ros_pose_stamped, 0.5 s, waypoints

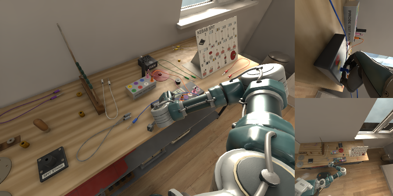R 429 -387 45, -5 -80 -59, 100 -6 1, 0, tips 15 36 105, 18 58 108, 7 45 63, -10 43 56, -22 42 51. Base. Camera 117 -42 597, 57 -33 -75, -51 -86 0
pose: {position: {x: 0.4288, y: -0.3874, z: 0.0446}, orientation: {x: 0.653, y: 0.609, z: -0.326, w: 0.311}}
gripper: {position: 0.0005}
thumb: {thumb_x: 0.0151, thumb_y: 0.0360, thumb_z: 0.1050}
index: {index_x: 0.0183, index_y: 0.0576, index_z: 0.1085}
middle: {middle_x: 0.0065, middle_y: 0.0453, middle_z: 0.0630}
ring: {ring_x: -0.0101, ring_y: 0.0427, ring_z: 0.0558}
little: {little_x: -0.0217, little_y: 0.0418, little_z: 0.0511}
base: {forward: 0.0000, left: 0.0000, turn_left: 0.000}

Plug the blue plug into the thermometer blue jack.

pose: {position: {x: 0.4280, y: -0.3875, z: 0.0426}, orientation: {x: 0.648, y: 0.614, z: -0.331, w: 0.306}}
gripper: {position: 0.0000}
thumb: {thumb_x: 0.0149, thumb_y: 0.0350, thumb_z: 0.1051}
index: {index_x: 0.0182, index_y: 0.0576, index_z: 0.1077}
middle: {middle_x: 0.0065, middle_y: 0.0453, middle_z: 0.0631}
ring: {ring_x: -0.0105, ring_y: 0.0434, ring_z: 0.0557}
little: {little_x: -0.0213, little_y: 0.0419, little_z: 0.0513}
base: {forward: 0.0000, left: 0.0002, turn_left: 0.000}
